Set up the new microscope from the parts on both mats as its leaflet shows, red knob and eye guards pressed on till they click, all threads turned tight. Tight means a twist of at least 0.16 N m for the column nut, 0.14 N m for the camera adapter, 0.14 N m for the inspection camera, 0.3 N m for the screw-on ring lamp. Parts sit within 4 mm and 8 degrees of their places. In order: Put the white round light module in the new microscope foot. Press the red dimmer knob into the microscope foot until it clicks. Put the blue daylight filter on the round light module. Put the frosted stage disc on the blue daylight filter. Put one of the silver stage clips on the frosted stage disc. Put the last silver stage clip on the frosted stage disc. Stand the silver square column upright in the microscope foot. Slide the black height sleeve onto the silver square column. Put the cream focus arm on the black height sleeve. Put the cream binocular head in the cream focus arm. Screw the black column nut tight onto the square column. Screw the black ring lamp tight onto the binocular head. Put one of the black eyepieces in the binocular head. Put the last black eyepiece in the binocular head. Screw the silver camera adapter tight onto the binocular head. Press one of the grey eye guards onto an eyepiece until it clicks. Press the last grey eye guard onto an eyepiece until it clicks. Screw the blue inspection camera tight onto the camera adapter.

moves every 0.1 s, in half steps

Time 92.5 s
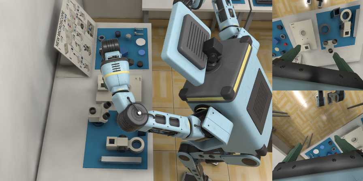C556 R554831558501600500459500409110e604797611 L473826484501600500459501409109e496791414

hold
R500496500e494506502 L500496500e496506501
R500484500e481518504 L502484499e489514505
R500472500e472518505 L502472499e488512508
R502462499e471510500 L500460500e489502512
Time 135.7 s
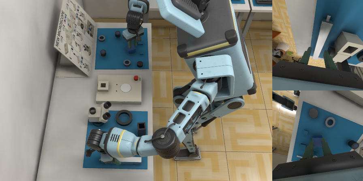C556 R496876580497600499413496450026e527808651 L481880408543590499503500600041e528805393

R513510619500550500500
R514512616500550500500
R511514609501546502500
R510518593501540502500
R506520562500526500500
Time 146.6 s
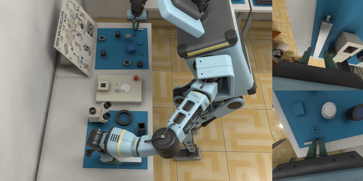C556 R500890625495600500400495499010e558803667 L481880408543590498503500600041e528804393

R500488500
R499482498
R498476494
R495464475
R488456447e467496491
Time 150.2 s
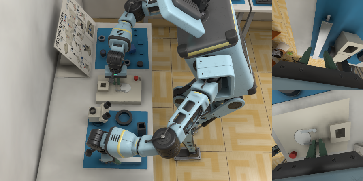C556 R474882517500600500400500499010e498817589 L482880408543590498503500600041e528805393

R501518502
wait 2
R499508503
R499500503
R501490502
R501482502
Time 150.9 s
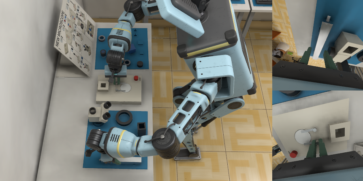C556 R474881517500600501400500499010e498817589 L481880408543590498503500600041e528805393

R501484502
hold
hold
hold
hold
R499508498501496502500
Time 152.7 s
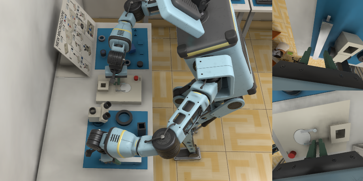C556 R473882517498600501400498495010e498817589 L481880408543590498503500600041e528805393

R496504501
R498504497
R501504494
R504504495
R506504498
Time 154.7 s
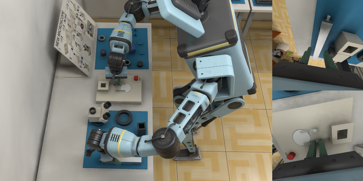C556 R474885517498600502400498495013e498818588 L481880408543590498503500600041e528804393

R499502498
hold
hold
hold
R503488501502498499500 L506512501
R504472502503492501540 L512526504
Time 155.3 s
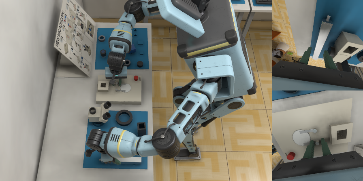C556 R474884517498600502400498495023e498817588 L482881408543590498503500600041e528805393

R503458512507472503540 L518538505
R506450527514448503540 L521546503
R509448535518428505540 L518538502
R509450538520418508540 L513524501502498499460
R508454540520416511540 L507512500500498500460
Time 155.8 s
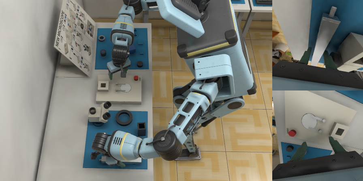C556 R476870524490599512417498445082e496806592 L487891409543590499502500600041e530808392

R507456539517416515528e496444534 L502504499500500500460
R506456537514416517500 L500500500500500500472
R505456533511416519500
R506460530506416520500
R507460529505416521500
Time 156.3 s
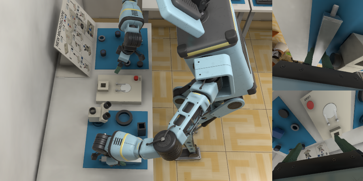C556 R477858534465594505484499401110e497793607 L487891409543590499502500600025e530809392

R508458526500416522500
R510460525497416521500
R511462524493416522500e552478608
R513462523489418520500
R515464521487422516500e568482596
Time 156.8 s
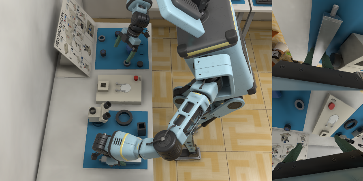C556 R481847540457584467560500420110e510786634 L487891409543590499502500600025e530808393

R515472519487426513500e565458577
R511478512490442510500e545452545
R503486505492464506500e525472522
R501496502494482502500e511490509
hold
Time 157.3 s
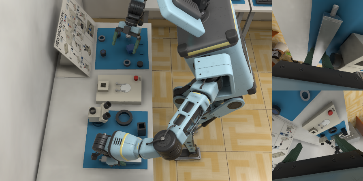C556 R483842543471577443589500455110e521778645 L487891409543590499502500600025e530808393

R500502500500498500500
hold
hold
L498484501
L498464501
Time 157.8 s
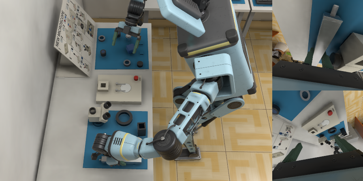C556 R483843543472577443590500456110e521778645 L487890409544590499502500600025e530808393

L497436502
L498412504501500502500
L495394511501500504500
L494384519500500507500
R500500500 L490384528501500512500
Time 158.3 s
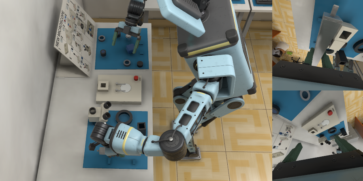C556 R483843543472577443590500456110e521778645 L486866411540592499502500600025e535799388

L487386541500500517500
L481394557500500524500
L475404573501500530500
L470422588501500538500
L467440600500500543500e486476507
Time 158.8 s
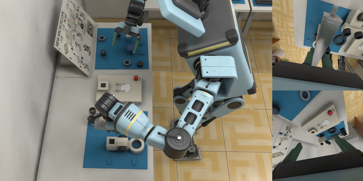C556 R483843543472577443590500456110e520778645 L480839428514599499502500600025e536791387

L463460610501500548500e476480514
L461474616500500550500e466488521
L460490619500500553500
L460504619500500553500
L460516619502502552500
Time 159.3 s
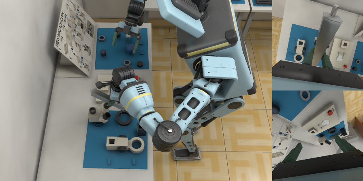C556 R483842543472577443590500456110e521779645 L470834460466594499501501600025e526789394

L462524618500502550500
L464532614500500550500e426530569
L463538610500500550500e429542580
L467544607499500549500e430554593
L469546603498500547500e439560599
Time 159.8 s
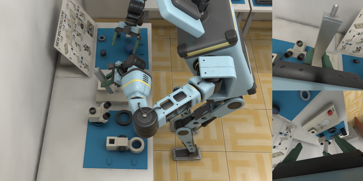C556 R483842543472577443590500456110e521779645 L460843491427568500501500600025e507799415

L477540581499502537500e459550581
L486530558501502526500e471514564
L489530544499500520500e464458571
L487526538498500518500e462424586
L489526527499498513500e473436581
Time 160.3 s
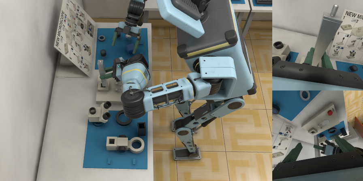C556 R483843543472577443590500456110e521779645 L456852508412547501502500600025e496797437

L492522517501498509500e484458562
L499514506501500504500e493482536
hold
L500498500
hold
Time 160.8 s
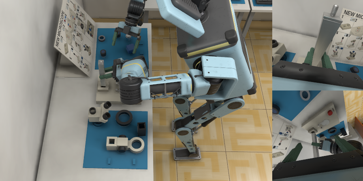C556 R483842543472577443590500456110e521779645 L455856511410543501501500600025e494791445

hold
hold
L498506501e498498508
L497514502e497498514
L497516502e497498514
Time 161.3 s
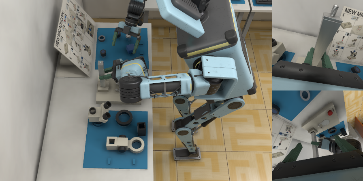C556 R483843543472577443590500456110e521779645 L454858511410543501501500600025e494791447

L499516503e498500518
L501514502e498498516
L500510500e499500513
L500506500e499500506
Le499498503
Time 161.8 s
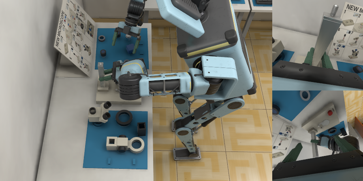C556 R483843543472577443590500456110e520779645 L454861511410543501501500600025e494791450

hold
hold
L502512499e499500513
L502526499e497500521
L500538500e496502534
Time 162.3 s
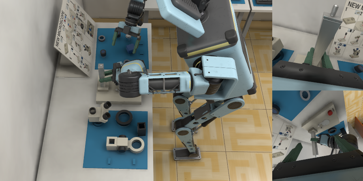C556 R483843543472577443590500456110e521779645 L454867511410543501501500600025e493791454

L500544500e497500541
L500532500e498502533
L502518499e500504517
L502508499e500504507
Le500502500
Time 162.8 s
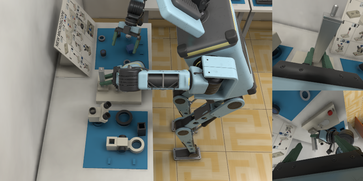C556 R483842543472577443590500456110e521779645 L454871511410543501501500600025e493791459

L500502500500500500500
hold
L500504500500500500518
hold
hold
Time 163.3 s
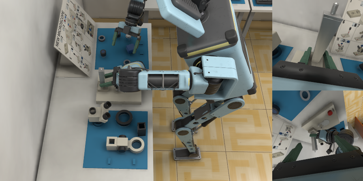C556 R483843543472577443590500456110e521779645 L454872511410543501501500600043e493792459

hold
hold
hold
L514494500
L530486499e501490504
L548476499e501484504
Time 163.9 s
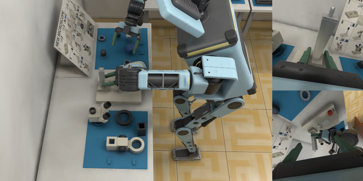C556 R483842543472577443590500456110e521779645 L459870511410543501501500600043e493791459

L560472496499500498512e501484502
L561472476499498488500e503472472
L554474448501496473500e509450438
L542482416501496458500e523432395
L538492392499496445500e542426363
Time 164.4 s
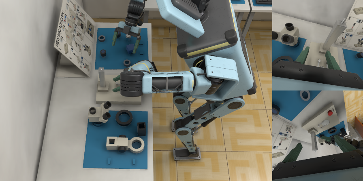C556 R483843543472577442590500456110e521779645 L473863497423563499499500600055e495780446

L544498383500496440500e564426360
L552504385503494440500
L561506391504494442500e591482356
L568506393505494443500e605524349
L576510398504494446500e609554365
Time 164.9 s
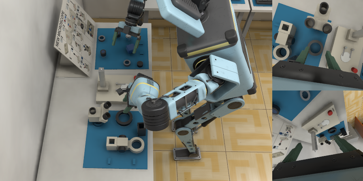C556 R483842543472577443590500456110e521779645 L489864466467594498494500600055e517771406

L583512405504496449500e610566389
L583512419505498453500e602572416
L574514435503498462500e591566438
L552516455501498477500e558544468
L526516475501498487500e529522485
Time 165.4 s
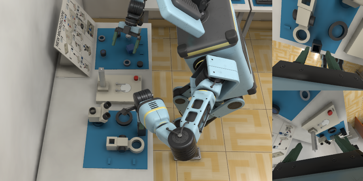C556 R483842543472577443590500456110e521778645 L507868448499600500493500600055e542788385

L510512490
hold
hold
hold
hold
L500516500
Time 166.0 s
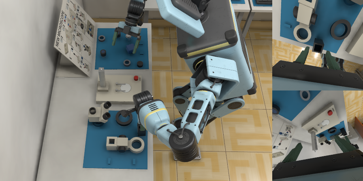C556 R483842543472577443590500456110e521779645 L508869448501600500492500600055e543789384

L501530502498502501500e494522502
L501534502
L500530500
L500518500
hold
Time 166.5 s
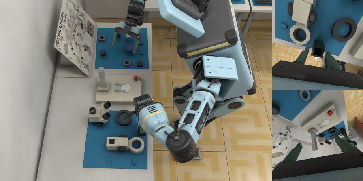C556 R483843543472577443590500456110e521779645 L508876448500600499493501600055e541793385

hold
L500500500500500500460
L500500500500500500460
L500500500500500500460
L500500500500500500490
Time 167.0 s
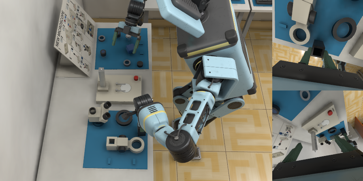C556 R483843543472577443590500456110e521779645 L508876448500600499493501600039e541793385

L500500500500500500490
L500500500500500500490
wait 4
L498484501
L495466506
L481446522
L467428540
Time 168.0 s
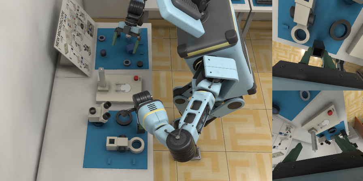C556 R483842543472577443590500456110e521779645 L506869450500600499493501600039e540791385

L455420555500502500500e440458536
L447420565e431450544
L442424568502502499500e432454556
L441428569502504499500e434458559
L442430571e439458563
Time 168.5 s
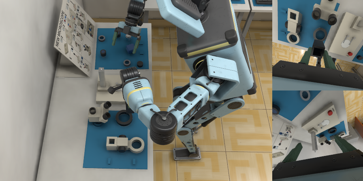C556 R483843543472577443590500456110e520779645 L492848467501600500496500600039e522779399

L440432572500502500500e442460568
L437432574500502500500e446462573
L437436574500504500500
L438440576501504502500
L436442577
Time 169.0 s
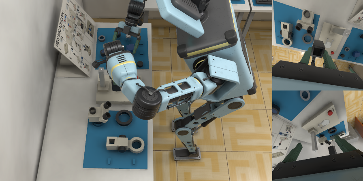C556 R483843543472577443590500456110e520779645 L473828490501600500499500600039e505768424

L435446578499502503500
L433454579498504501500
L439470573500504500500
L448490562
L467510537
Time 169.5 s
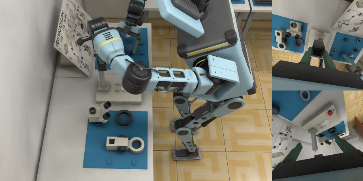C556 R483843543472577443590500456110e520779645 L458820509502600499501501600039e499766445

L486522515
L496516501
hold
hold
hold
hold
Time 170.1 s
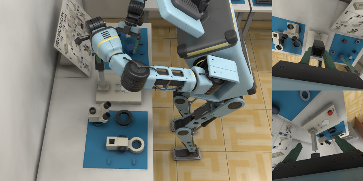C556 R483842543472577443590500456110e521779645 L456823511501600499501501600039e498768447

L500510500500502500500
L502520499
L502524499499502503500e499504496
L502520499e501498497
L502516499
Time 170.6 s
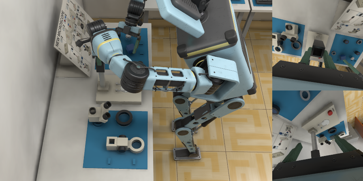C556 R483842543472577443590500456110e521778645 L457828511500600499503501600039e498769446

L500512500
hold
L500502500
L500500500
hold
L500502500
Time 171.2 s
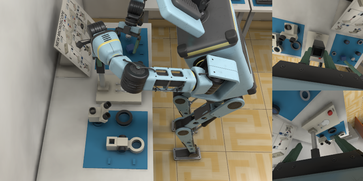C556 R483843543472577443590500456110e521778645 L457829511500600499502501600039e497770446

L500516500
L500536500
L500560500
L500578500
L500586500
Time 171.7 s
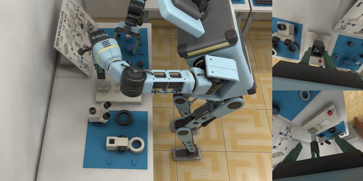C556 R483843543472577443590500456110e521778645 L457845511500600499502501600039e496776446

L499586498
L500580500
L500572500
L500550500
L500528500
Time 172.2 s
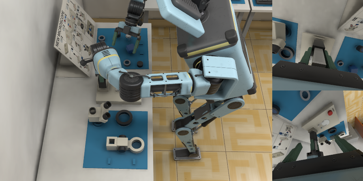C556 R483843543472577443590500456110e521778645 L457863511500600499502501600039e494787447

L500512500
hold
hold
L499508498500500500515
hold
hold
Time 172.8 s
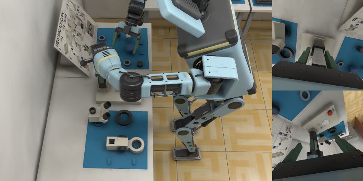C556 R483842543472577443590500456110e521778645 L457863511500600500502500600054e494787447

hold
hold
L502508499499500498500
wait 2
L500490500
L500472500
L501444502
